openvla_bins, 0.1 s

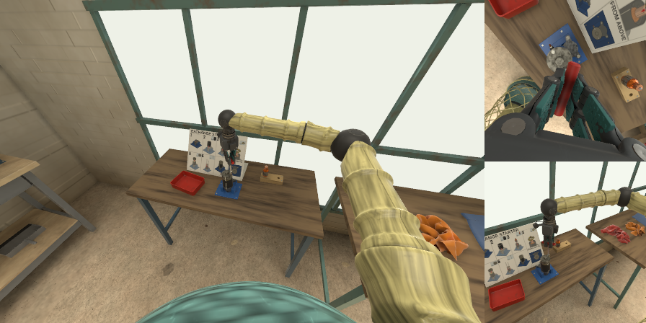R -65 -10 869, 0 76 65, 89 -29 34, 14. Camera 818, 0 -77 -64

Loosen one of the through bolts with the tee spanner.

128 127 128 129 105 109 0
